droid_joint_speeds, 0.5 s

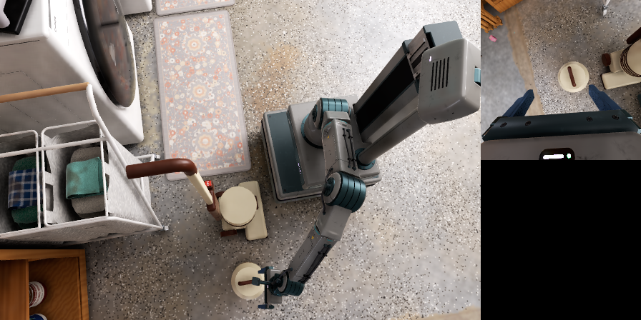R joints -76 51 -19 82 -6 33 84, 409 563 475, 39 11 -92, -19 -96 -19, 110. Torso joints 118. Camera 461 410 1851, -4 -24 -97, -99 17 0

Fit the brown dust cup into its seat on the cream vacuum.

[0.01, 0.30, 0.05, -0.15, -0.09, 0.02, -0.15, 0.00, 0.000]
